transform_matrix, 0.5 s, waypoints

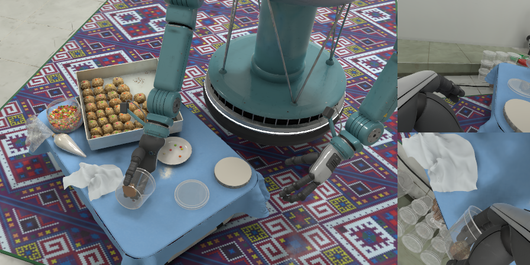R 598 -263 80, 100 -4 1, 1 0 -100, 30, tips 16 24 124, 21 70 125, 4 70 125. L 428 92 37, 3 -75 -66, -100 -4 0, 95, tips 15 8 124, 21 -102 125, 4 -102 126. Camera 1102 39 851, -67 -18 -72, -28 96 2
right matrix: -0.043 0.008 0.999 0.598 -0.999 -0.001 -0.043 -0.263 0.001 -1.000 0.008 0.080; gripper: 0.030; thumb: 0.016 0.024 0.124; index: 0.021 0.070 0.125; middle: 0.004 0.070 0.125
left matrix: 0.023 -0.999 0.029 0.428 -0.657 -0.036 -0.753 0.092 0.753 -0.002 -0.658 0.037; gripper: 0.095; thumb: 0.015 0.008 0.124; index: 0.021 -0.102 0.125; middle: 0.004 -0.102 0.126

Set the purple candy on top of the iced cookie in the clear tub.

right matrix: -0.042 0.033 0.999 0.596 -0.999 -0.002 -0.042 -0.263 0.001 -0.999 0.033 0.082; gripper: 0.016; thumb: 0.016 0.030 0.123; index: 0.020 0.067 0.124; middle: 0.004 0.066 0.124
left matrix: 0.023 -0.999 0.029 0.428 -0.657 -0.037 -0.753 0.093 0.753 -0.002 -0.658 0.037; thumb: 0.015 0.008 0.125; index: 0.022 -0.102 0.126; middle: 0.004 -0.101 0.125
